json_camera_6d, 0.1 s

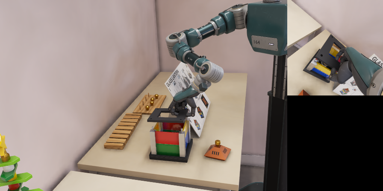R 159 88 1247, 2 93 37, -96 -9 27, 16, tips 18 25 107, 19 68 109, 6 45 63, -10 43 56, -22 42 51. Base. Camera 714, -9 -93 -36
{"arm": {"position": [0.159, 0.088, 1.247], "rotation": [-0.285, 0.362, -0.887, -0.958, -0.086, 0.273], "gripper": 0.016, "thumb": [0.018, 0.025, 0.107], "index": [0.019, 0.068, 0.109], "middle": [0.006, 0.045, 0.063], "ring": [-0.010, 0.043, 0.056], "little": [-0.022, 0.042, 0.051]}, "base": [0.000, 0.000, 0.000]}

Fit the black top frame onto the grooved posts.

{"arm": {"position": [0.159, 0.089, 1.248], "rotation": [-0.288, 0.373, -0.882, -0.957, -0.096, 0.273], "gripper": 0.001, "thumb": [0.021, 0.046, 0.098], "index": [0.021, 0.047, 0.095], "middle": [0.006, 0.045, 0.063], "ring": [-0.010, 0.043, 0.056], "little": [-0.021, 0.042, 0.051]}, "base": [0.000, 0.000, 0.000]}
